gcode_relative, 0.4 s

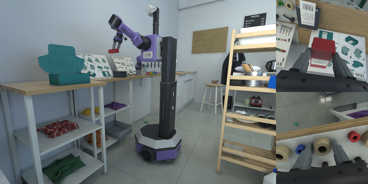R 422 -210 885, 14 0 -99, 0 100 0, 52. L 428 208 1184, 41 0 -91, 0 100 0, 57. Base. Camera -657 1360 975, 56 -81 -17, -82 -57 0

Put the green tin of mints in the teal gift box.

T1 G91 G1 X-4.5 Y17.8 Z60.3 A-0.3 B-0.4 C0.0 S65.0
T2 G91 G1 X0.0 Y0.0 Z0.0 A0.0 B0.0 C0.0 S47.2
